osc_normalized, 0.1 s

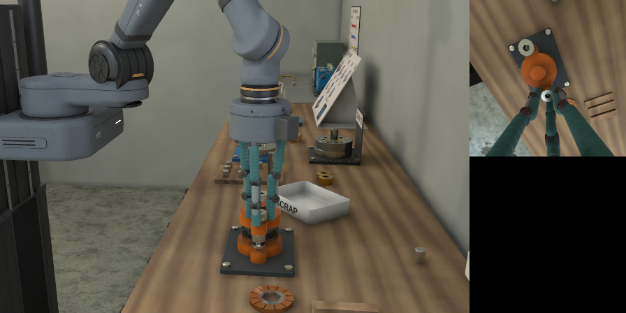R 509 -216 950, 1 0 -100, 94 35 0, 26. Base. Camera 549 -1053 1295, -9 96 -28, 100 10 0

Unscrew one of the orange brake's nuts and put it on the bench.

[0.000, 0.000, 0.000, -0.003, -0.001, 0.347, 0.99, 0.000, -0.002, 0.000]
